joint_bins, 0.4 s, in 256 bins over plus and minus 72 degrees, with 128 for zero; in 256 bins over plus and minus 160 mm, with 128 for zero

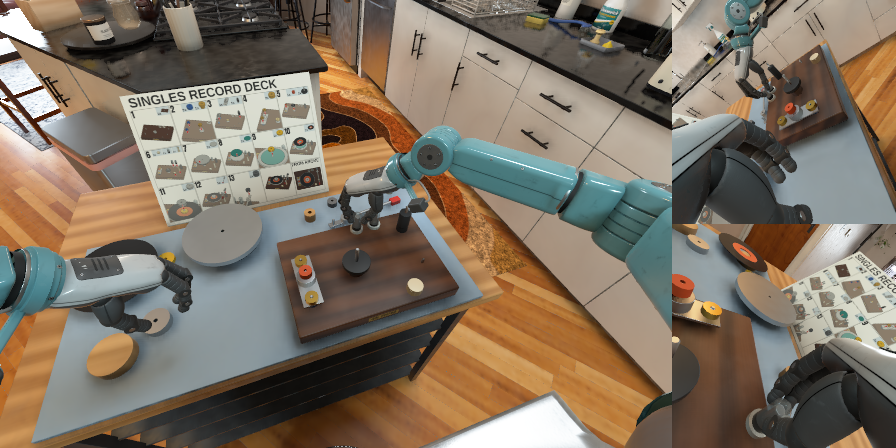R joints 63 50 -65 93 80 -50 -16, 540 -202 91, 2 6 -100, 64 77 6, 11, tips 15 34 123, 24 60 125, 7 61 125. L joints 52 56 -47 131 75 -71 -2, 387 151 173, 1 0 -100, -42 91 0, 34, tips 15 -22 124, 24 -71 125, 6 -71 125. Torso joints 308. Base. Head -18 49. Camera 143 -24 561, 63 -20 -75, -30 -95 0

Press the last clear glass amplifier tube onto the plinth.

128 128 125 126 129 131 127 0 128 128 128 128 128 128 128 128 128 128 128 128 127 128 128 128 90 128 128 128 128 128 128 128 128 128 129 128 128 128 128 128
